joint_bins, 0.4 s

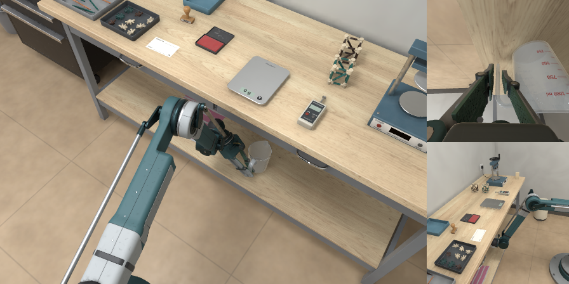R joints 74 83 153 -42 100 -76, 78 -909 318, -68 -2 -74, -2 -100 4, 21. Torso joints 7. Camera -331 -18 1965, 33 -47 -82, -82 -58 0

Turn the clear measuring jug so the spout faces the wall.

123 125 125 129 132 132 33 128
